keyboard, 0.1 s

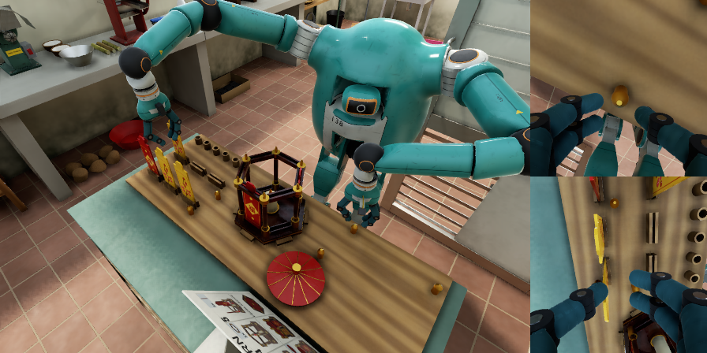R -305 524 706, 5 100 6, 66 -8 75, 19, tips 0 -19 145, 12 18 147, -12 18 146. L 253 697 529, 7 100 -1, -95 7 29, 29, tips 0 24 145, 12 -22 146, -12 -22 147. Base. Camera 776, -2 70 71, 100 2 0

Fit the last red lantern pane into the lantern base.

R> a19 w13 x1
